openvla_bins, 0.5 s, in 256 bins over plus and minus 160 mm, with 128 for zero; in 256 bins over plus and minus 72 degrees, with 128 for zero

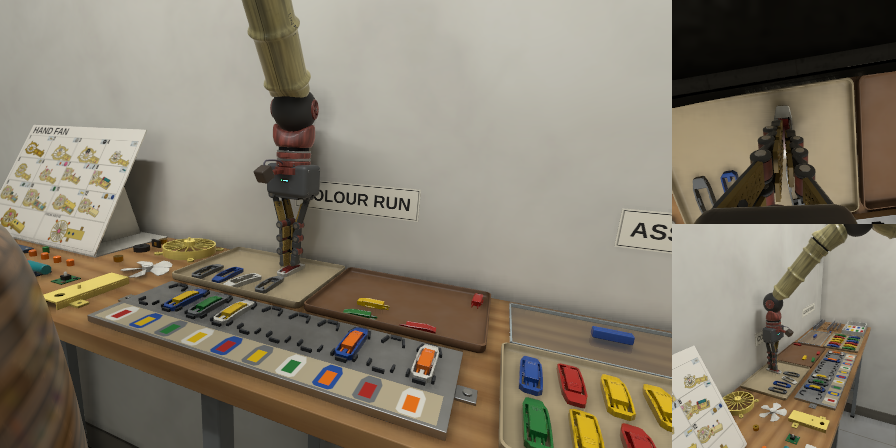R -87 63 747, -4 98 22, 86 15 -48, 2. Base. Camera 267, 4 -97 -22

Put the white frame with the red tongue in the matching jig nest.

128 134 129 128 128 128 66 128 128 128
